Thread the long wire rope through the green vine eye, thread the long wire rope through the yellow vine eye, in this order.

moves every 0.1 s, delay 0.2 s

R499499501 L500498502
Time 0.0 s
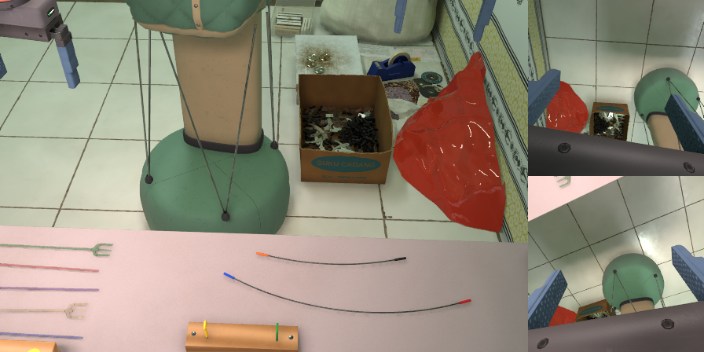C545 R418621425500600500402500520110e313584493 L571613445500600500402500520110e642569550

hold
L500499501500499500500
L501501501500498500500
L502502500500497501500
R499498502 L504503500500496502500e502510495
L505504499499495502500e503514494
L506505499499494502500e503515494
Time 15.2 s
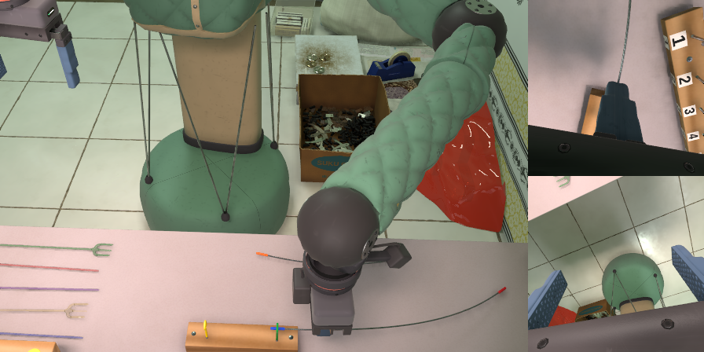C545 R418621425500600500402500520110e313584493 L523671349500600500500500400000e588619459

L494498501
L494498502
L494498502
L494498502
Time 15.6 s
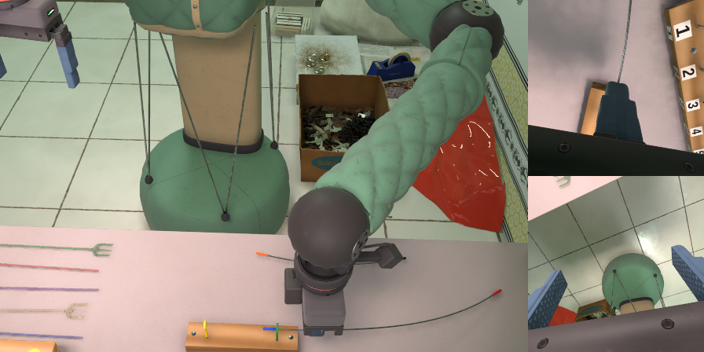C545 R418621425500600500402500520110e313584493 L521671349500600500501500400000e587619458

L494498502
L493498501
L493498501
L493498501
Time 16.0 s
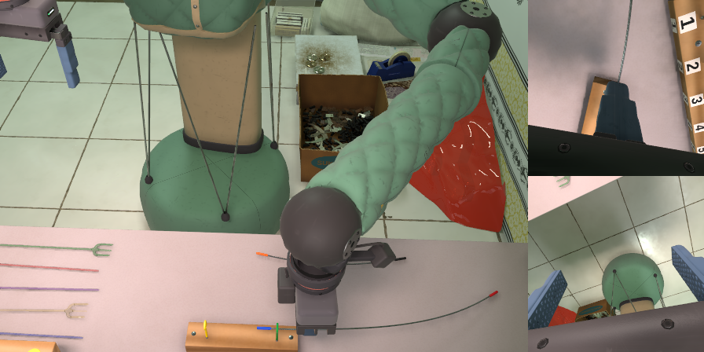C545 R418621425500600500402500520110e313584493 L519671349500600500500500400000e586619457

L494498502
L494498502
L494498502
L493498501
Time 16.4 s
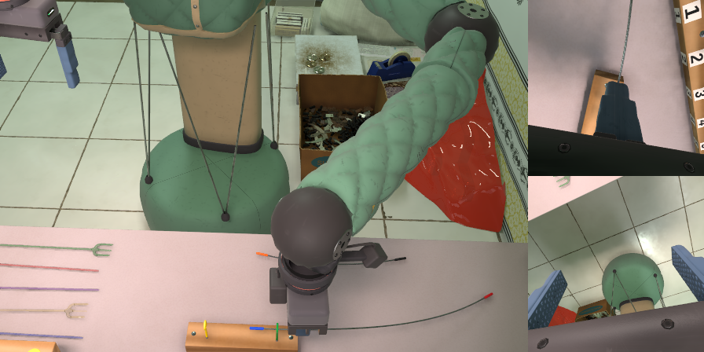C545 R418621425500600500402500520110e313584493 L516671349500600500501500400000e585619457

L494498501
L494498501
L494499502e490500495
L494499502
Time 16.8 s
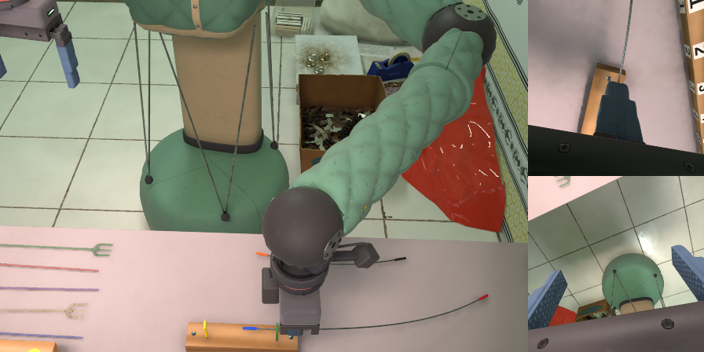C545 R417621425500600500402500520110e313584493 L514671349500600500501500400000e583619456

L495497502
L496498501
hold
hold
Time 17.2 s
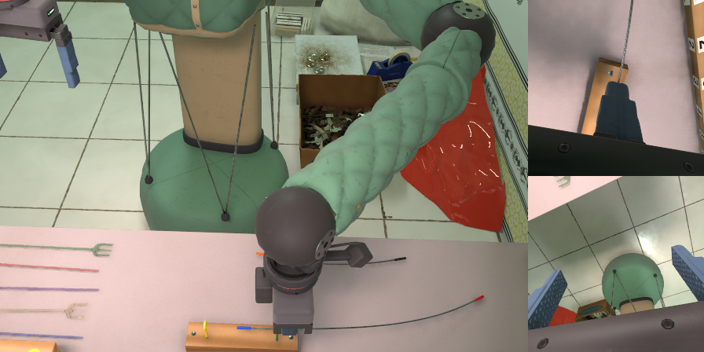C545 R418621425500600500402500520110e313584493 L512671349500600500500500400000e583618456

hold
L499498502500500500524
hold
hold
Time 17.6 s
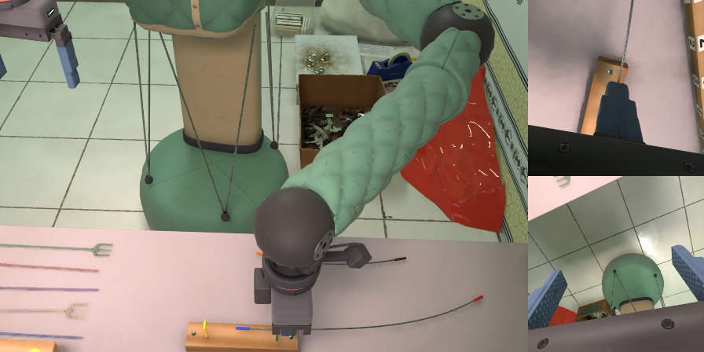C545 R418621425500600500402500520110e313584493 L512671349500600500501500400000e583619455

hold
L499498501500500501509
L496498501500501505500
L492498502500501509500
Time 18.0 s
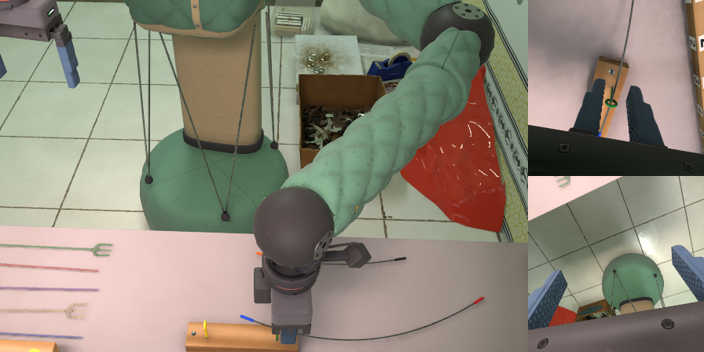C545 R417621425500600500402500520110e313584493 L512671349500600500500500400033e583619456

L490498502500501512500
L489498502500502514500
L488498502500502515500
L488498502500502514500
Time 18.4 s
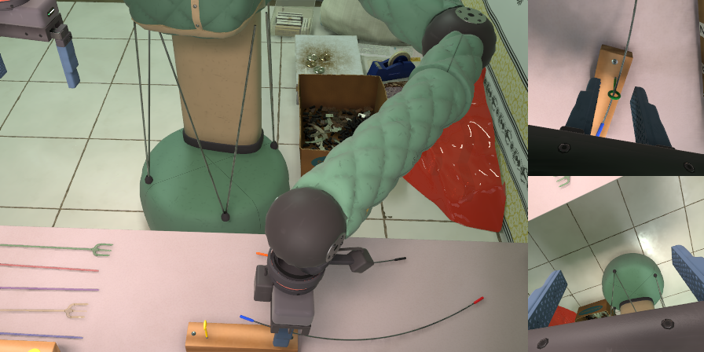C545 R418621425500600500402500520110e313584493 L508672350482598501498500400033e585622457

L489498502500501512500
L491498501500501510500
hold
hold
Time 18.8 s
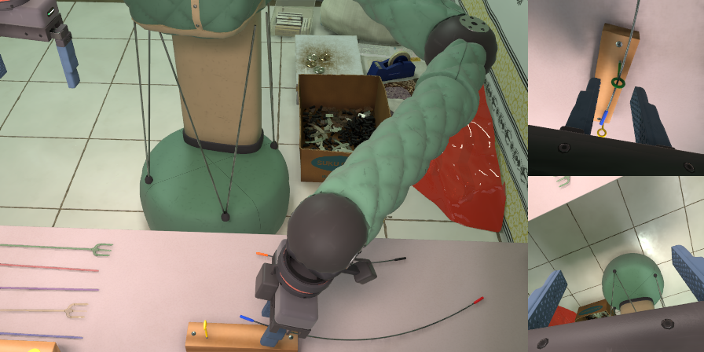C545 R418621425500600500402500520110e313584493 L504671350468595501496500400033e587626459

L499497502
hold
L499498501500500500467
hold
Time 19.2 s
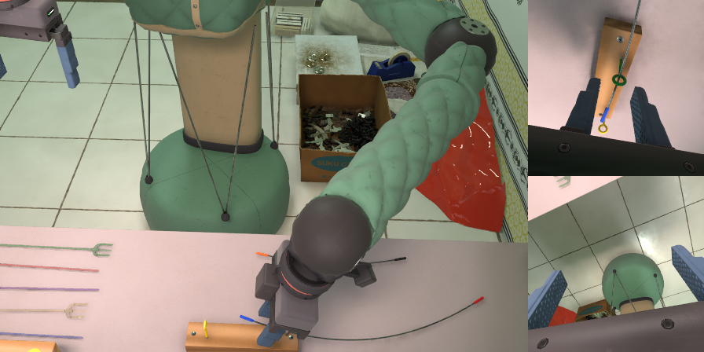C545 R418621425500600500402500520110e313584493 L504671350466594501496500400033e587627459

L499498501
hold
hold
hold
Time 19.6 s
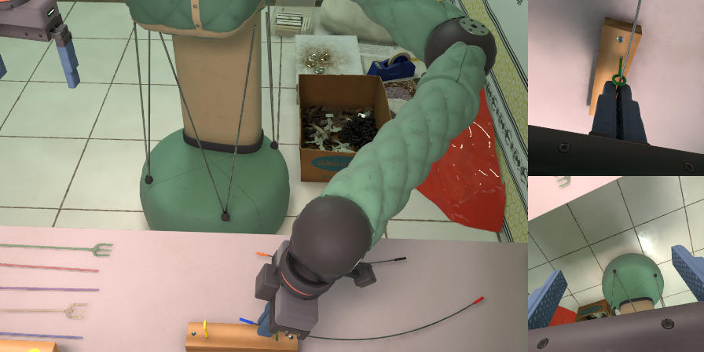C545 R418621425500600500402500520110e313584493 L504671350466594502496500400000e587627459

L498498502499500499500
L495499502499500494500
L490499502499500489500
L485499502500500485500e472490483
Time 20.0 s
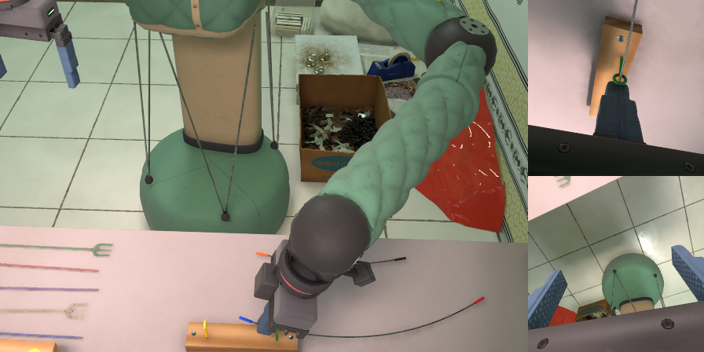C545 R418621425500600500402500520110e313584494 L503672350469595501496500400000e586626458

L484500502500500483500e469489482
L486499501499500485500e470491483
L489499502499500487500e473492485
L492497502499500490500e477495488
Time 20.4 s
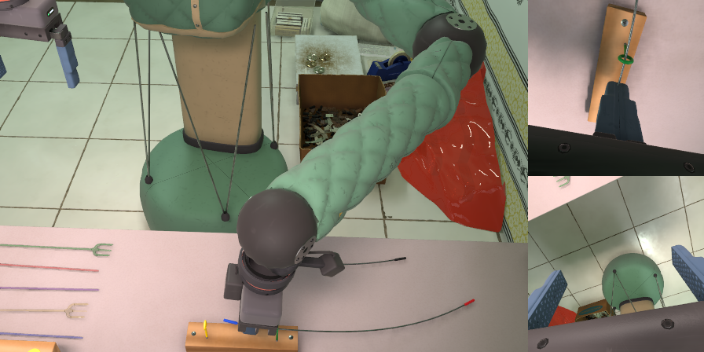C545 R417621425500600500402500520110e313584493 L497672350490599500496500400000e578621453

L494498502499500493500
L497497501500500496500
hold
hold
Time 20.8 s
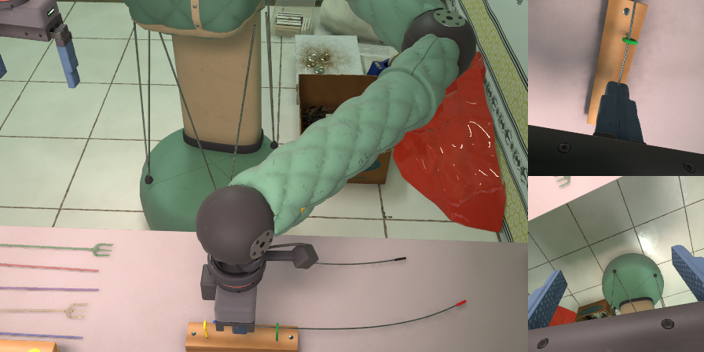C545 R418621425500600500402500520110e313584493 L495672350500600500496500400000e574619451

hold
L499499501
L498499499
L497499497
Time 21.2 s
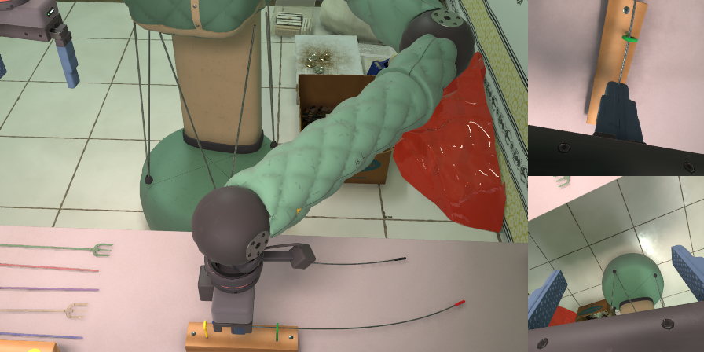C545 R417621425500600500402500520110e313584493 L495672350501600500496500400000e573619451

L495498498
L494498500
L494498501
L495498502
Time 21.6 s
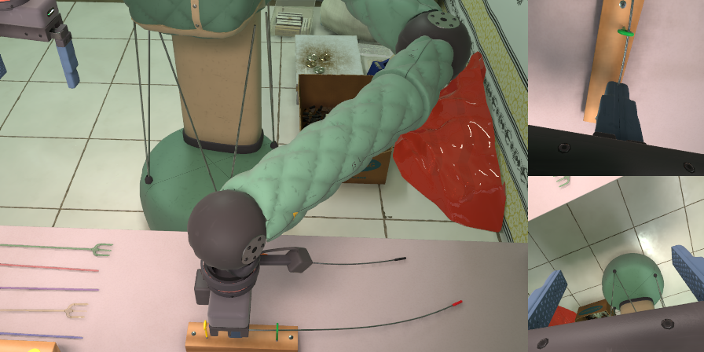C545 R417621425500600500402500520110e313584493 L493672349501600500496500400000e571619450

L495498502
L494498502
L494498502
L494498502
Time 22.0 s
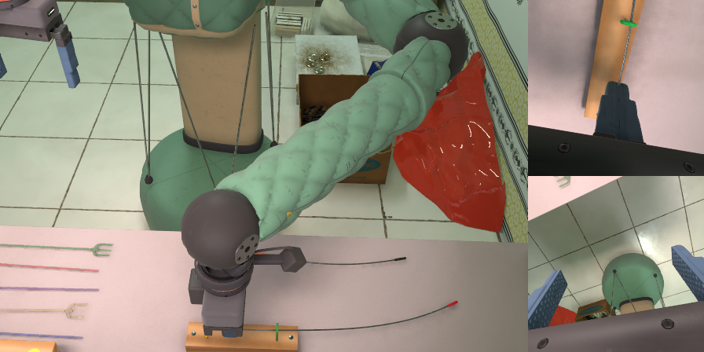C545 R418621425500600500402500520110e313584493 L492672349501600500496500400000e570619449

L494498502
L494498502
L494498503
L494498503
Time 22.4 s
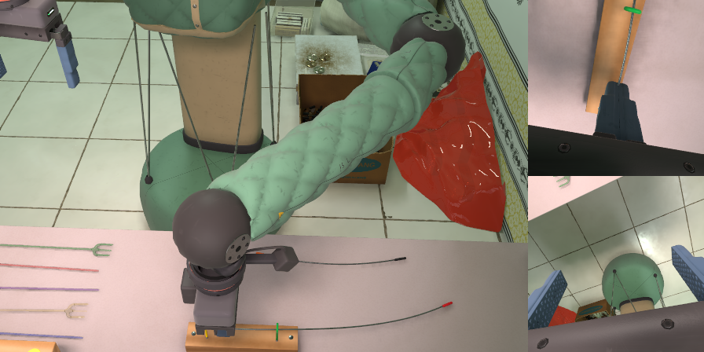C545 R417621425500600500402500520110e313584493 L489672350501600500496500400000e569619449

L494498503
L495498502
L497498502
hold
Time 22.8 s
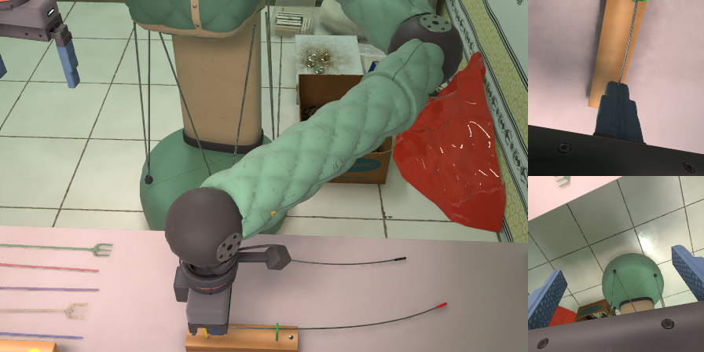C545 R418621425500600500402500520110e313584493 L487673350501600500496500400000e568620448

hold
hold
hold
L499498501500500500518
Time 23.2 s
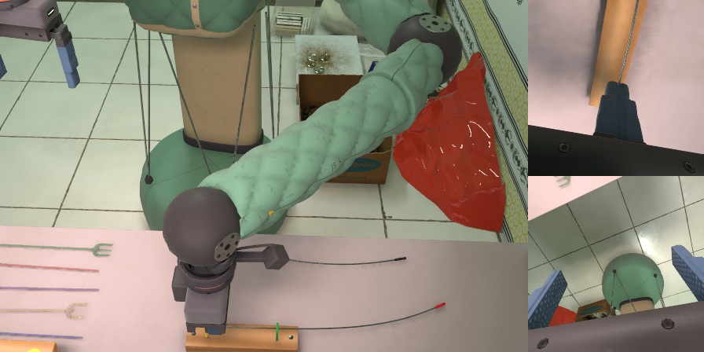C545 R418621425500600500402500520110e313584493 L487673350501600500496500400000e568620448

hold
hold
hold
L500498502
L509498501
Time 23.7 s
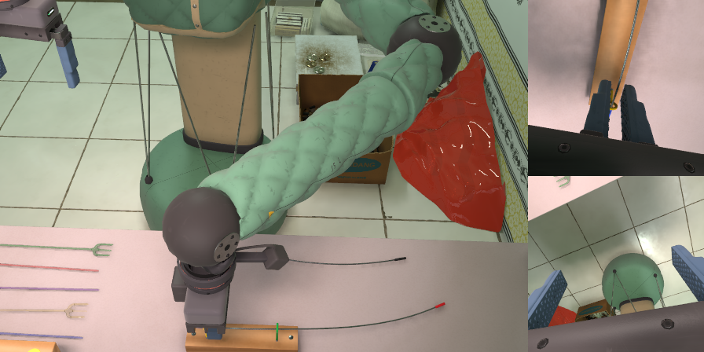C545 R418621425500600500402500520110e313584493 L487673350501600500496500400018e568620448

L519499501
L529499501e510501505
L533499501e512500506
L531498500500500501500
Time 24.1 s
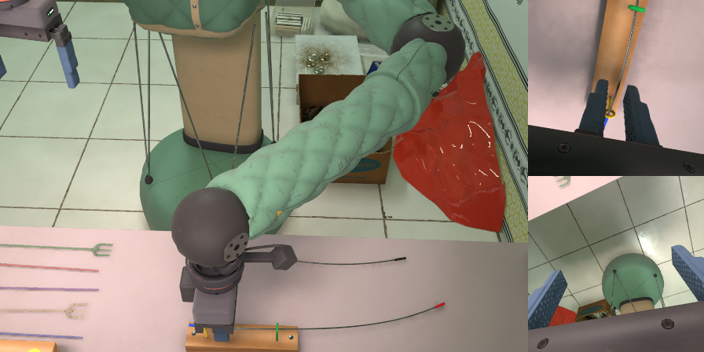C545 R418621425500600500402500520110e313584493 L492673350501600500496500400018e573620450

L524499501
L513499501
L504498501
hold
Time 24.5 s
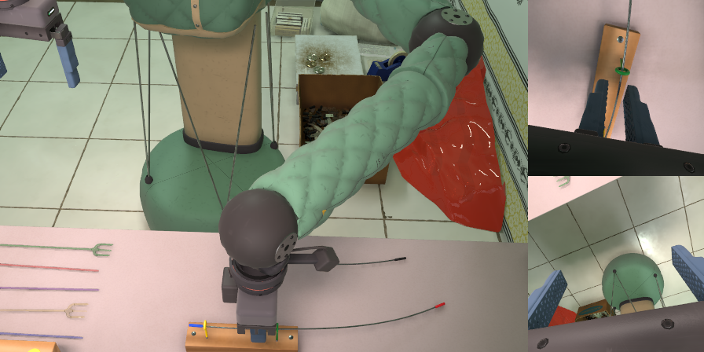C545 R417621425500600500402500520110e313584494 L504673350500600500496500400018e579620454

hold
L500498501499500500482
hold
hold
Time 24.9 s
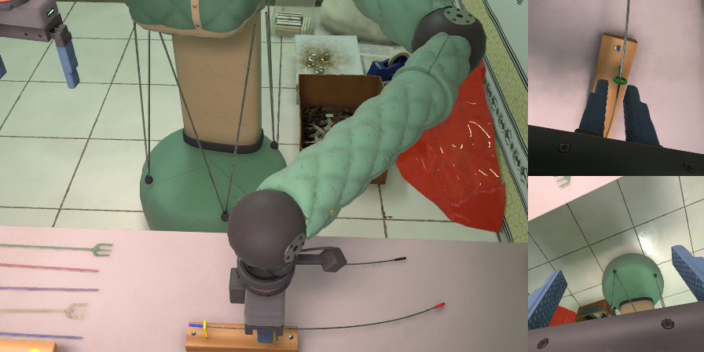C545 R418621425500600500402500520110e313584493 L504673350500600500496500400018e579620454

hold
hold
L493497501
L487497502
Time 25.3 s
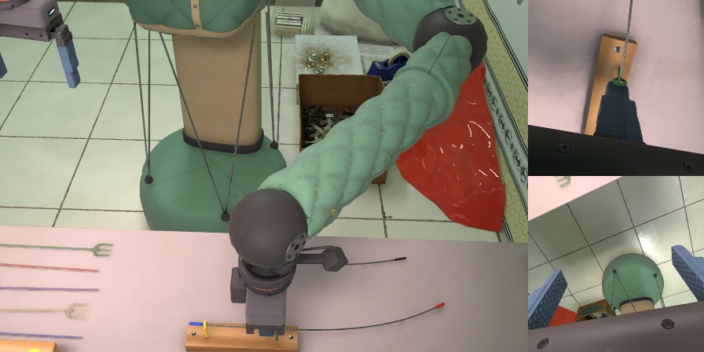C545 R418621425500600500402500520110e313584493 L504673350499600499496499400000e579620454

L479498502
L475498502
L472498502e475501488
L473497503
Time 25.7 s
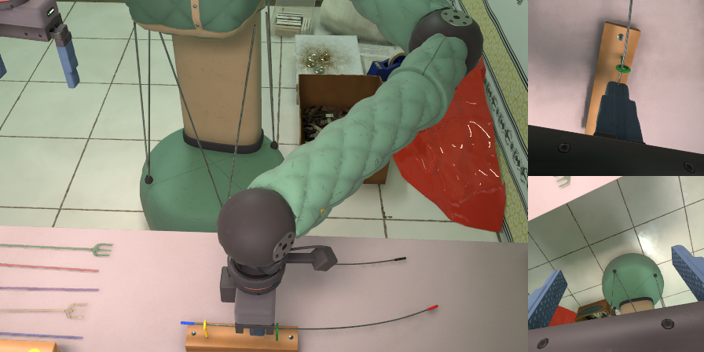C545 R417621425500600500402500520110e313584493 L499673350499600500496500400000e575620452

L476497503
L484499502
L491499501
L496498502
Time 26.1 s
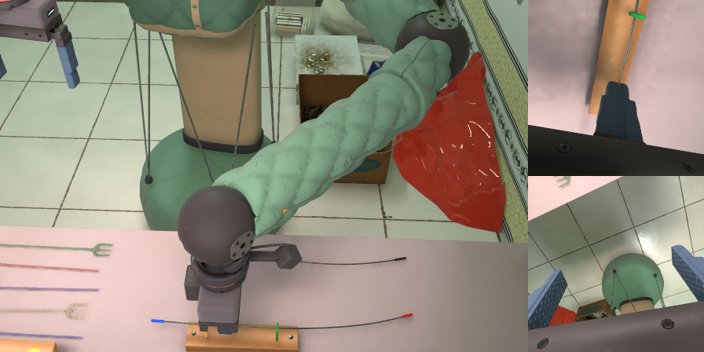C545 R417621425500600500402500520110e313584493 L489673351500600499496499400000e570620449

hold
hold
hold
L499498501500500500518
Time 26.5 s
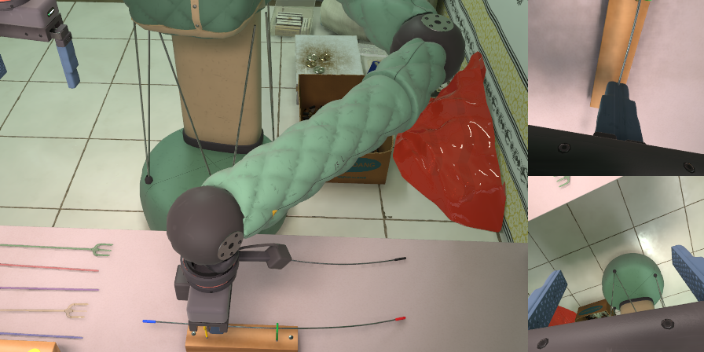C545 R418621425500600500402500520110e313584493 L487673351500600500496499400000e569620449

hold
hold
hold
L500497501500500500532
L500488501
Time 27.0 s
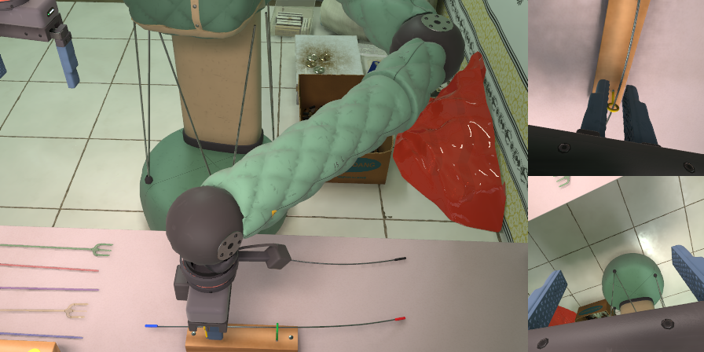C545 R417621425500600500402500520110e313584493 L487673351500600500496500400018e569620449

L500475502
L501461505
L505453511e500482499
L512454522
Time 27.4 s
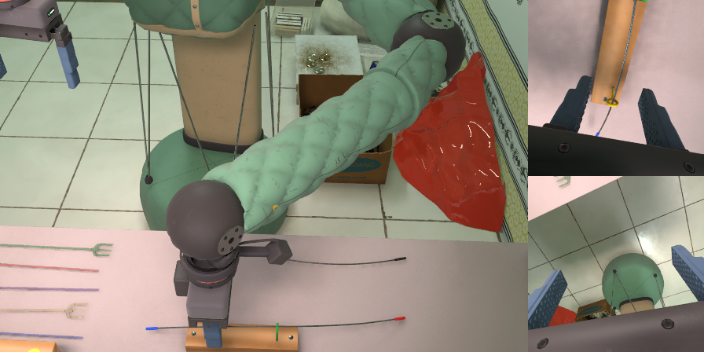C545 R418621425500600500402500520110e313584493 L488667351499600500496500400050e570617449

L518462532
L521473535
L519481532
L515486526
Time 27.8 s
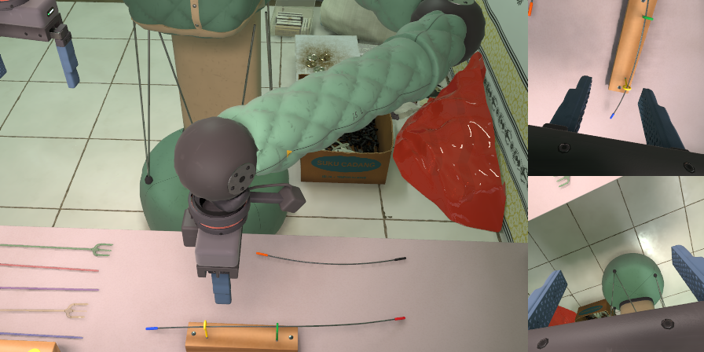C545 R418621425500600500402500520110e313584493 L493650360499600499496499400050e581611454

L510489520
L504493511
hold
hold
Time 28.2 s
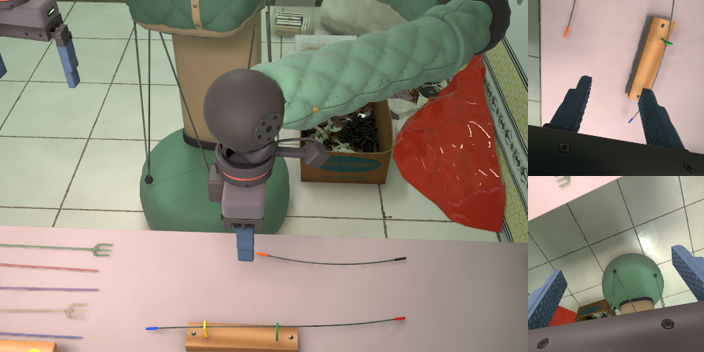C545 R418621425500600500402500520110e313584493 L499645370499600499496499400050e588610459

hold
hold
hold
L499498502
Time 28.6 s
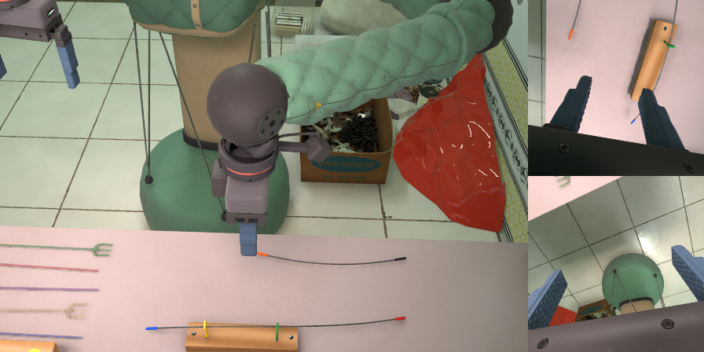C545 R418621425500600500402500520110e313584493 L499645370499600500496500400050e588610459

hold
hold
hold
hold
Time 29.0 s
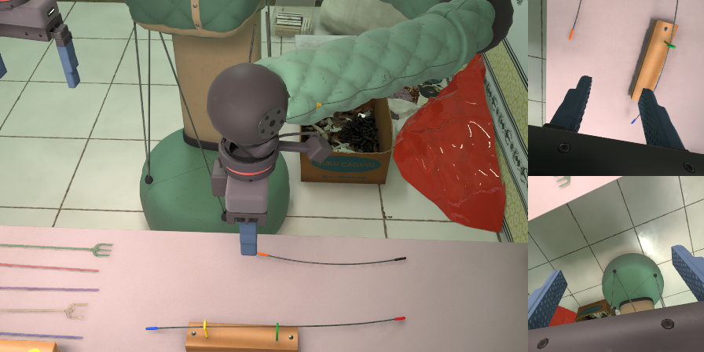C545 R418621425500600500402500520110e313584493 L499645370499600500496500400050e588610459

hold
hold
hold
hold
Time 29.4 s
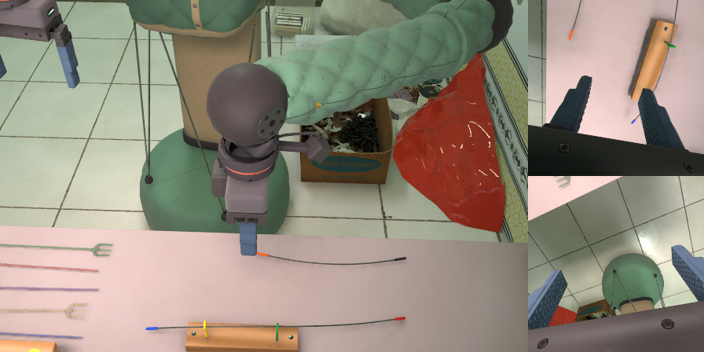C545 R417621425500600500402500520110e313584493 L499645370499600500496500400050e588610459

done
